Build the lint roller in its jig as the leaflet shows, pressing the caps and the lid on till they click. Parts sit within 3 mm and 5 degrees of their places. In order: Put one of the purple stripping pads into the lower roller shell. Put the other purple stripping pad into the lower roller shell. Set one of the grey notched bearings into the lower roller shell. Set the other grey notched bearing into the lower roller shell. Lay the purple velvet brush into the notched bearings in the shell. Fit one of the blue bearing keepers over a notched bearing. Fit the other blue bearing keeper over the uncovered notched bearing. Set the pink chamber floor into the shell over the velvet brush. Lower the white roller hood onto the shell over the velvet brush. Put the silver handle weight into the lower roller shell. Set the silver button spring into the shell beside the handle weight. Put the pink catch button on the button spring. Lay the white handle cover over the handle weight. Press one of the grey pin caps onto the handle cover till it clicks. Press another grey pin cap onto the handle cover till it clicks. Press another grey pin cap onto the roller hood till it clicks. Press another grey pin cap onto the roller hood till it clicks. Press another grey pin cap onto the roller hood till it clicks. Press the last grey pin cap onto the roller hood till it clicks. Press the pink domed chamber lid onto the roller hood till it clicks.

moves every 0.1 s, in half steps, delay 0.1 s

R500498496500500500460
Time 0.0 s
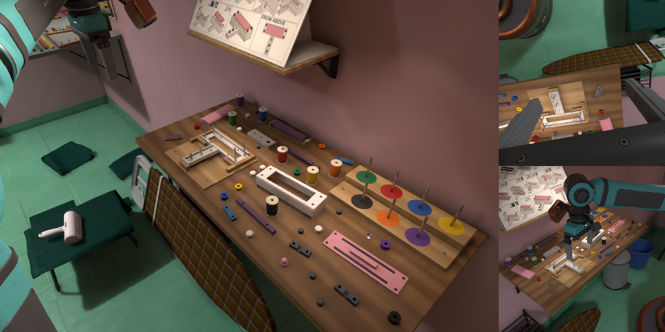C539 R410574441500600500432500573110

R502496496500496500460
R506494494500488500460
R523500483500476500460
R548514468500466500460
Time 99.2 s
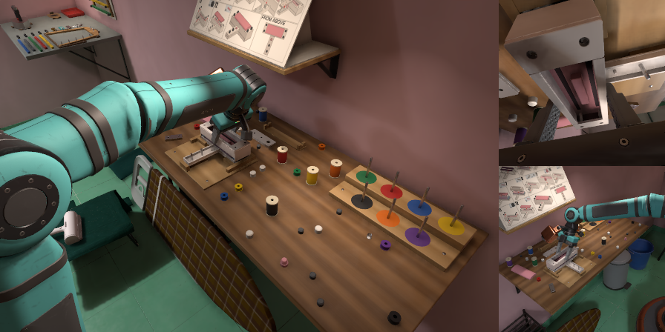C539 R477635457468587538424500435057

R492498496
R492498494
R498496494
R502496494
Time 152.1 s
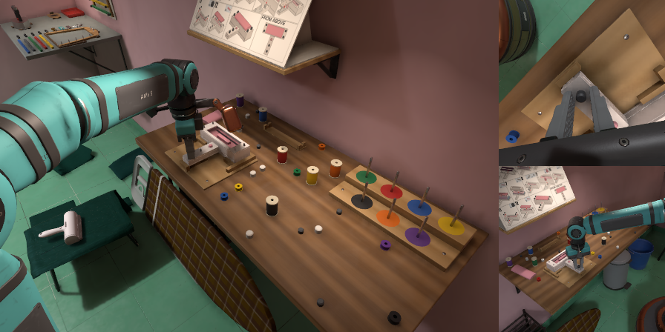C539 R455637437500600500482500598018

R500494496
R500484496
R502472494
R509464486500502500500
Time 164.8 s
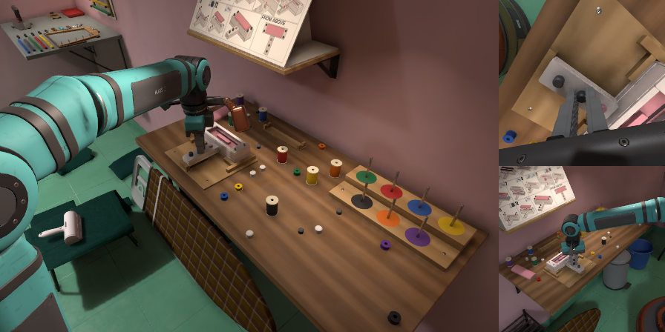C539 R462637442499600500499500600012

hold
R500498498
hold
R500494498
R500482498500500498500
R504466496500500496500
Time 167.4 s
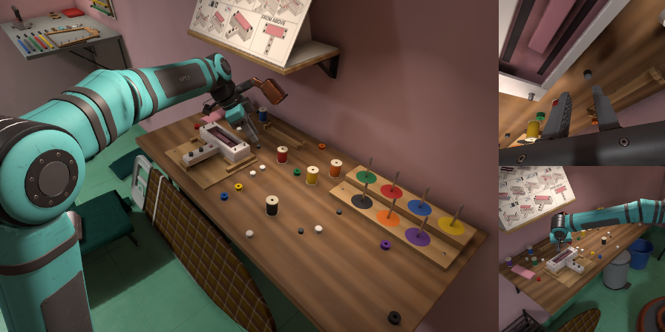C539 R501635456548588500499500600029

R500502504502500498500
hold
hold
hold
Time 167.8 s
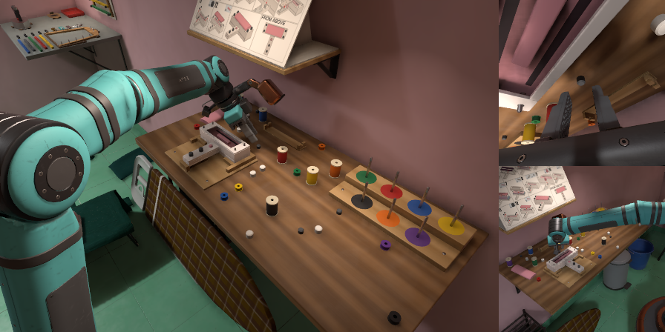C539 R501637458550587500499500600029

R510516496
R520532497
R526544497
R526540497
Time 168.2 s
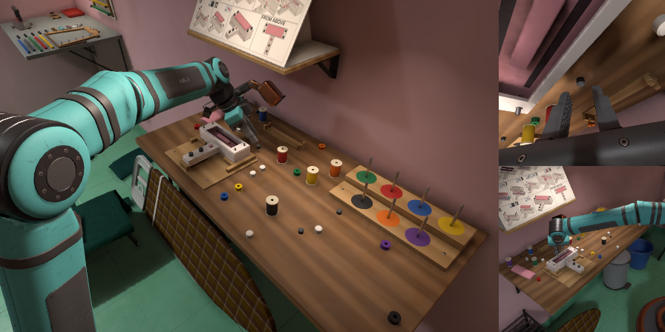C539 R502639459550587501499500600029

R518528497
R510516496
hold
hold
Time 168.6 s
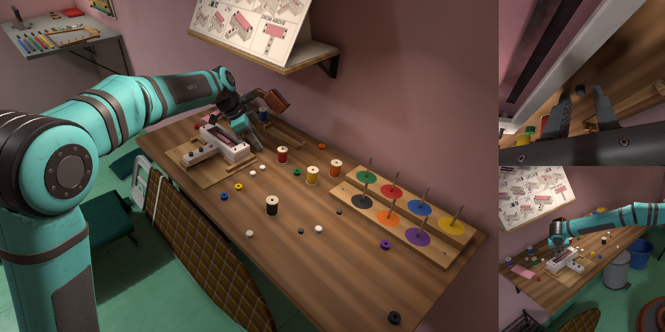C539 R505644458550587500499500600029

hold
R500496498500500500471
hold
hold
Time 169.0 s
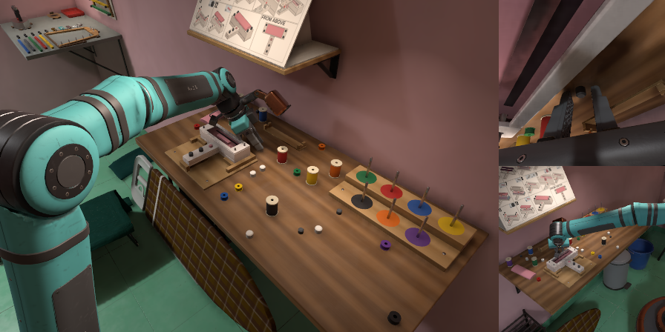C539 R506645458550587501499500600014

hold
R500488496
R496474494500502498500
R487452483500508496500
R472430469500514492500
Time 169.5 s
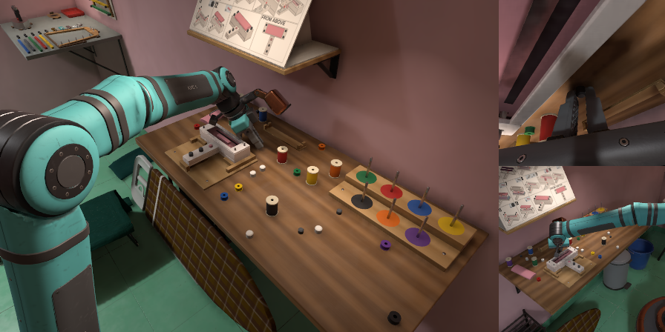C539 R506644458550587500499500600012

R454418450500518490500
R443416437498520492500
R445424433498518496500
R459438436500516502500
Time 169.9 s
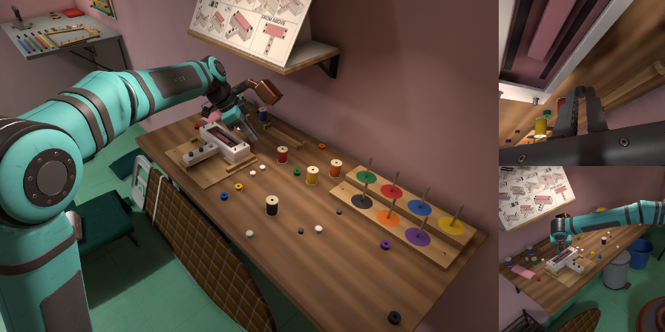C539 R500633453554584497507500600012

R475460445500512506500
R490486457502510510500
R497500472502508508500
R499506484
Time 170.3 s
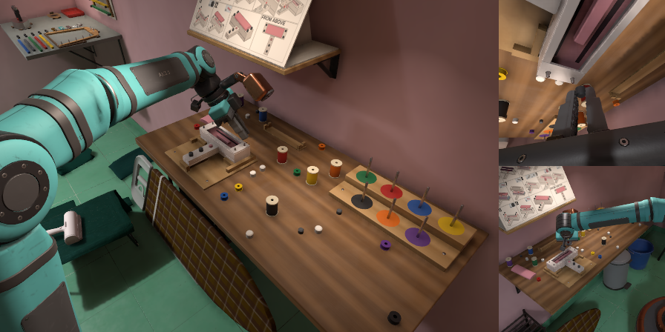C539 R495626444552585493514500599012

R498502492500502504500
hold
hold
R500498498500500500500
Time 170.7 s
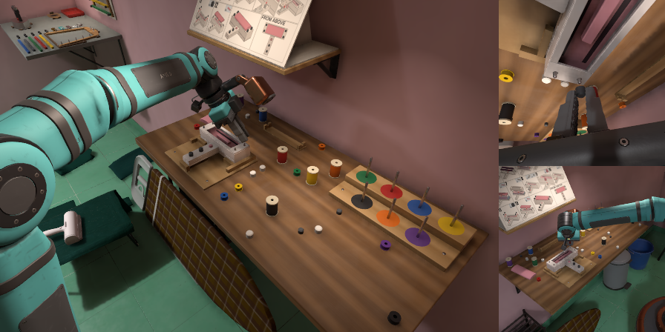C539 R495627443549587492516500599012

hold
R500500498
R500504498
R502508498
R502512498
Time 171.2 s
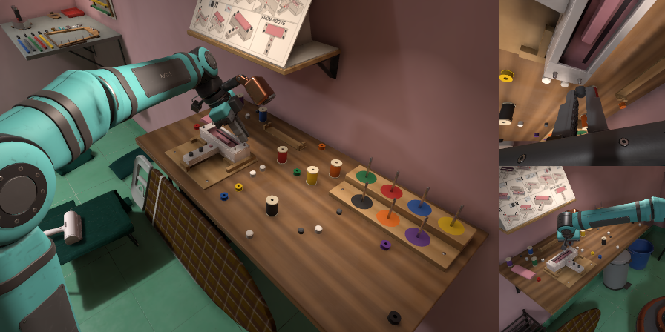C539 R495627443549587492516500599012

R502512498
R500510496
R500508496
R500508496
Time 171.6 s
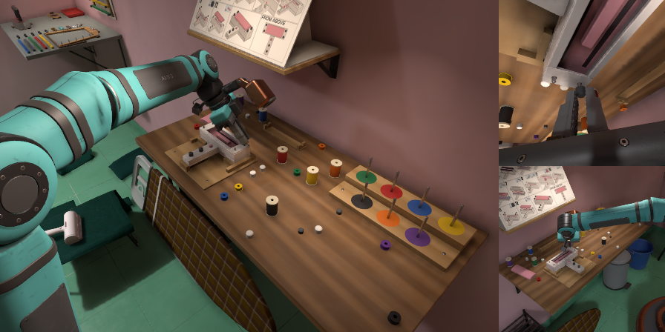C539 R495630443549587492516500599012

R500506498
hold
hold
hold
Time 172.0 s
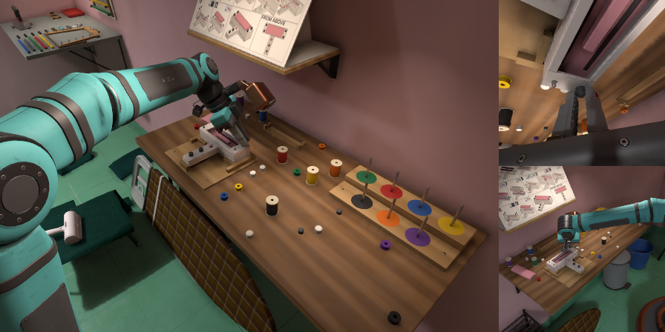C539 R495631443549587492516500599012

R500506496
R500512496
R502518496
R502524496
hold
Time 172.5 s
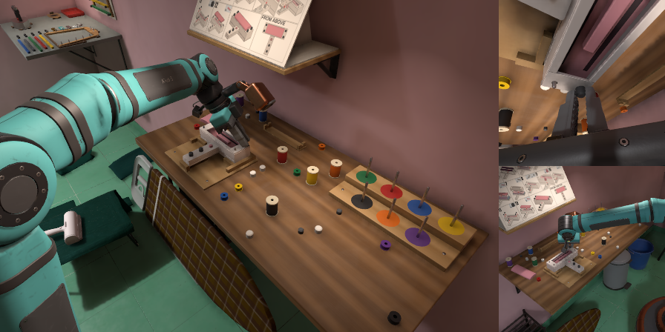C539 R495631443550586492516499599012

hold
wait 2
R502508498
R500500498
R500498498
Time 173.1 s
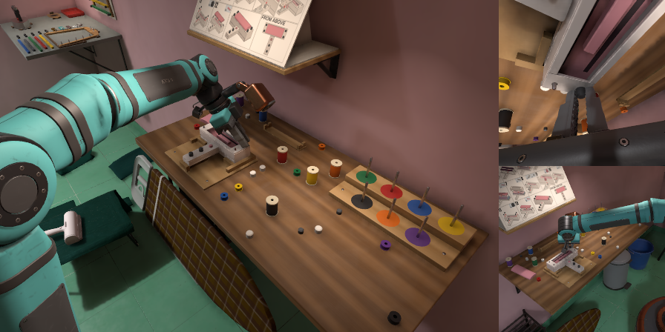C539 R495632443550586492516500599012

R500498498500500502510
R500498498502500500506
R500496496
R500484496
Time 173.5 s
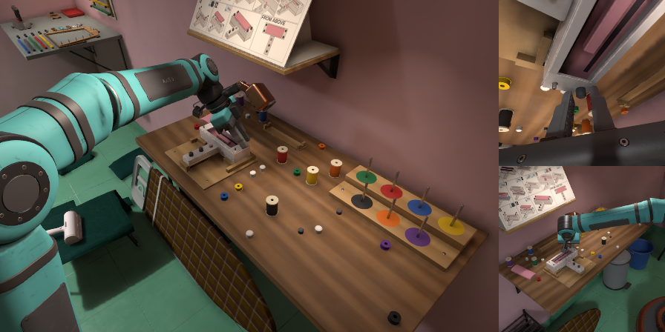C539 R495632443549587492516500599018

R500472492500500502500
R505466486500498504500
R509468472502498506500
R523474449502496510500
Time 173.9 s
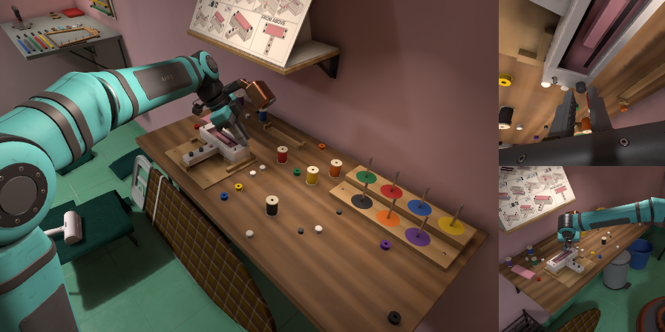C539 R495629442549587492516500599018

R536482424503496512511
R553492402503494516500
R567504391503494518500
R584516390503492522500
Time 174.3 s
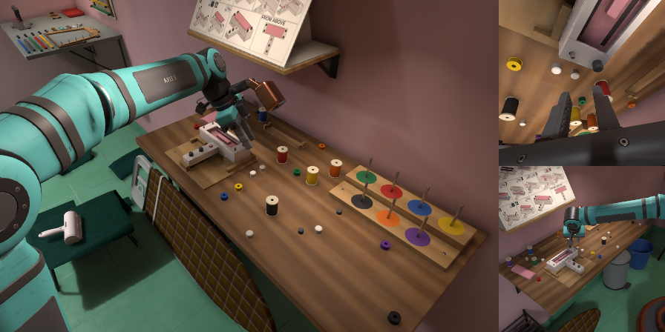C539 R500626434544590494514500599029

R597524397503492524500
R607524403503492524500
R613522407503492526500
R615518410503492526500
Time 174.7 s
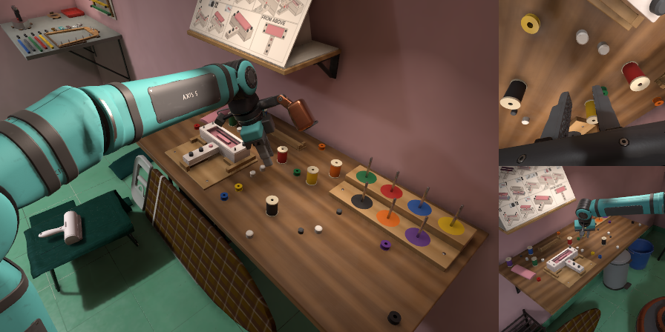C539 R513629418533594497510500600029

R617516410501492526500
R617516412501492526500
R617518412501492526500
R614518414501492524500
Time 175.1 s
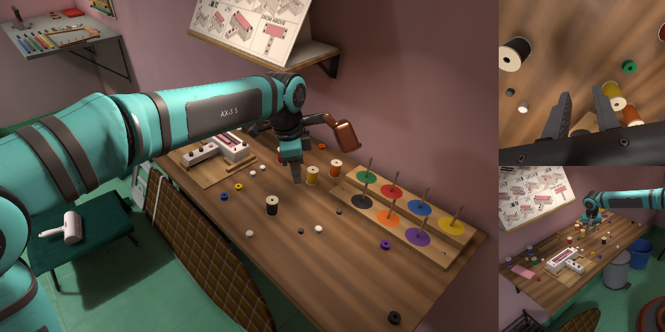C539 R531633405519598499506500600029

R610518417501492524500
R591520432501492522500
R569522447501494520500
R542518468499496514500
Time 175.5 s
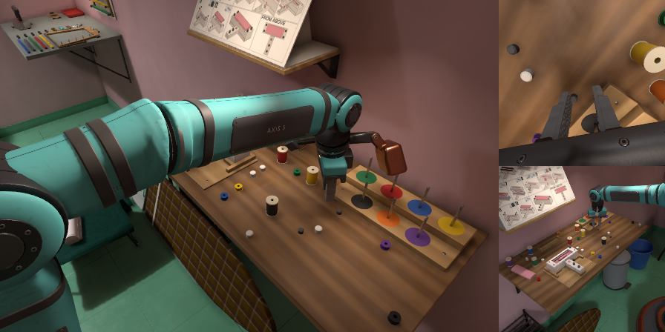C539 R547636393506600500501500600029

hold
hold
hold
hold
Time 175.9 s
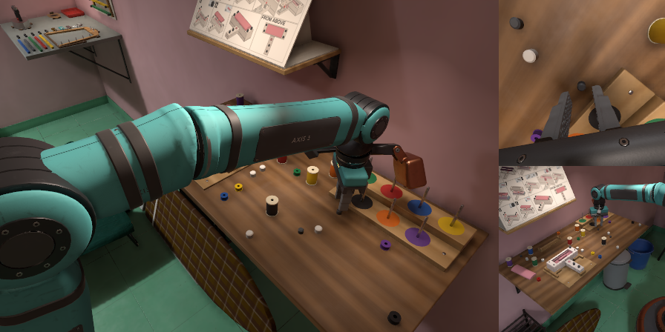C539 R553638389500600500499500600029

hold
hold
R496498500
R496498502
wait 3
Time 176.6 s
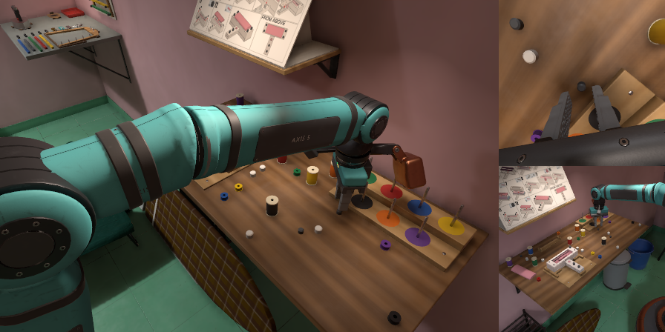C539 R552638389500600500500500600029

hold
R498516498
R500532498500498500500
R500544498
R500542498
R498528498
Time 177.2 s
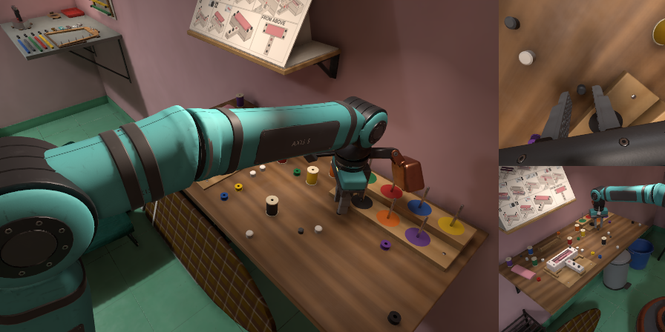C539 R553642389500600500499500600029

R498516498
hold
hold
hold
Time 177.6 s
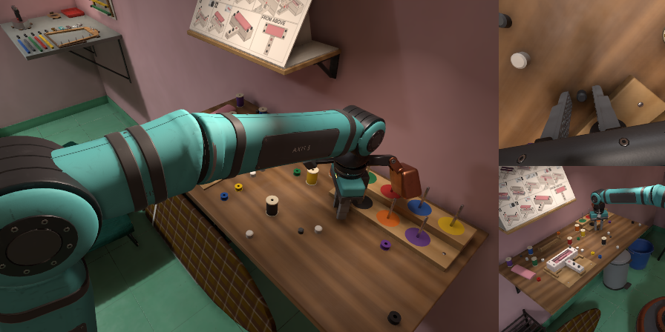C539 R553646389500600500499500600029

R498498500502500500471
hold
hold
hold
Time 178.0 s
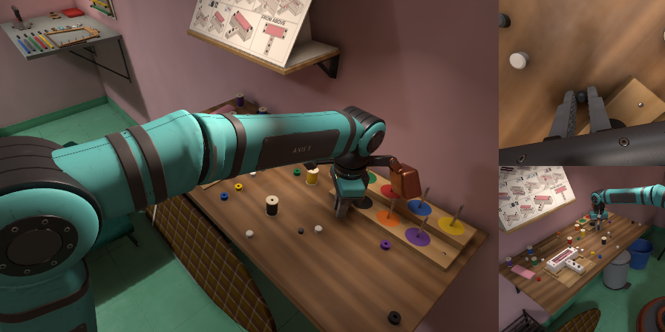C539 R553646389500600500499500600012

R498492500
R494484502500502500500
R484470507500506500500
R465456518500508498500
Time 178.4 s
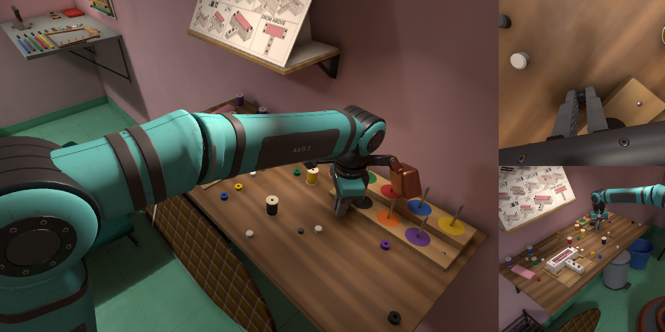C539 R552645389500600501499499600012

R442446533500510498500
R415440550498512498500
R397444563500512500500
R384454572500514500500
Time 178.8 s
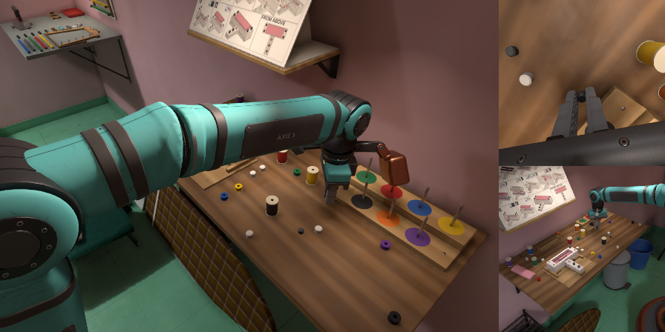C539 R544638394501600500505500600012

R378464574500516500500
R374470576500516500500
R374474576500516500500
R374474578500516500500
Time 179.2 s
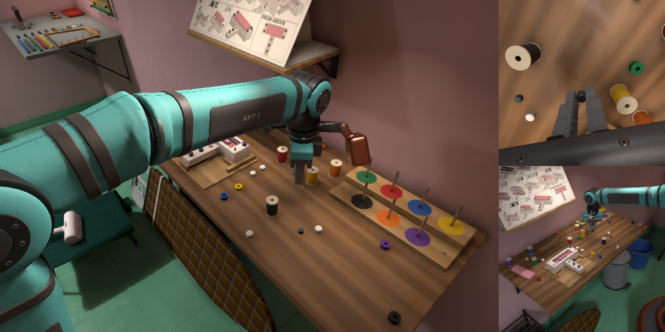C539 R526632405501600500512500599012

R376472580500516500500
R378474584502518502500
R383476590502516502500
R387480597502516502500
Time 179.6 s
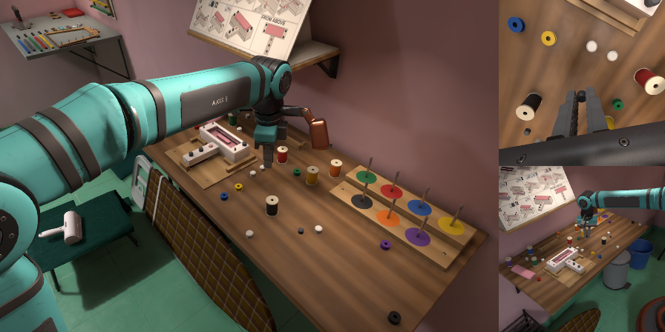C539 R508629418502600500521500598012

R397484597500516502500
R407490592500514502500
R424500574502512502500
R447508553502510502500
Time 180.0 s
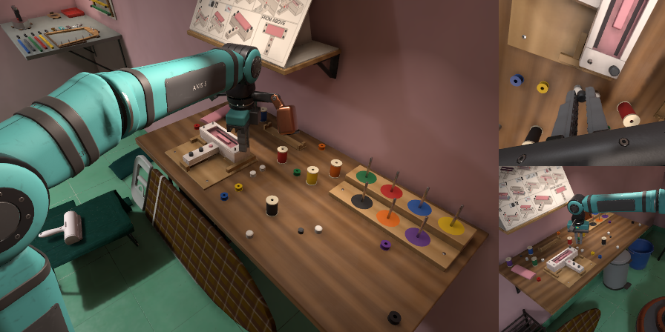C539 R493627432501600499529500596012

R466512530502508502500
R483510515
hold
hold
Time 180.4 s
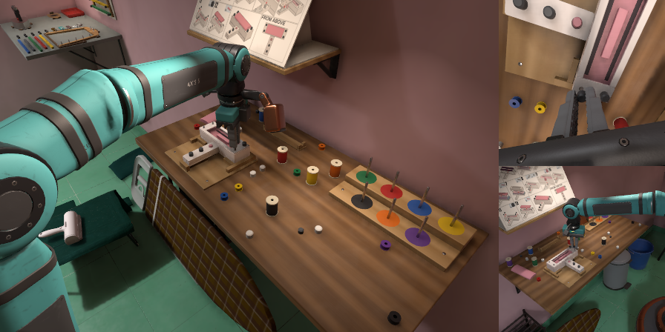C539 R487628438500600500533500595012

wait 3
R500496496
R502496494
hold
hold
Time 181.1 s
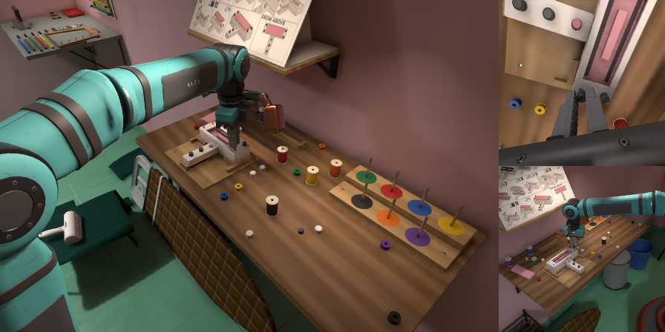C539 R487629438500600500533500594012

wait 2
R500500498
R500504498
R500508498
R500510498
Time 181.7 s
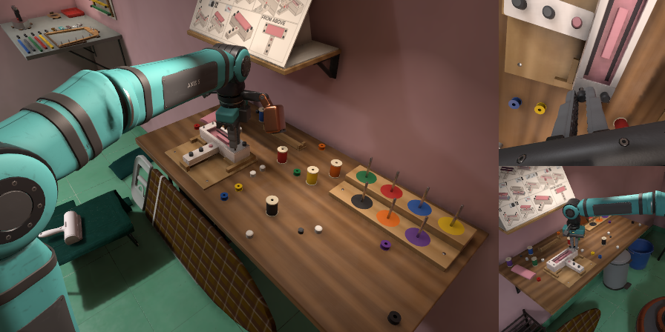C539 R487629438500600500533500594012

R500510498
R500510498
R500508498
R500506498
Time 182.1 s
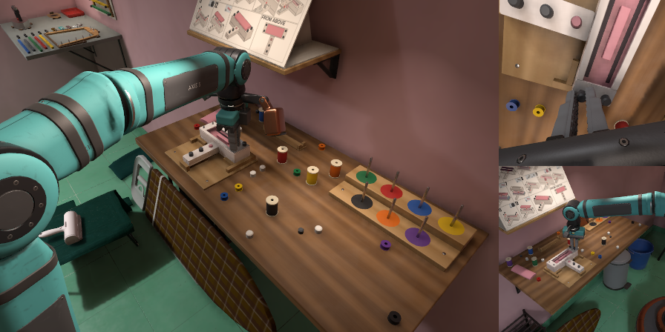C539 R487631438500600500533500594012

R500504496
hold
hold
hold
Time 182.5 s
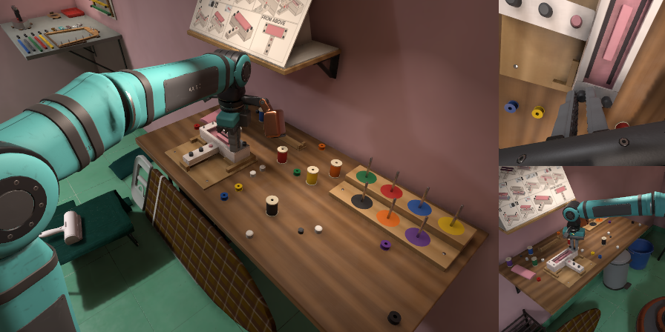C539 R487632437500600500533500594012

R500504498
R500510498
R500516498
R500520498
R500522498
hold
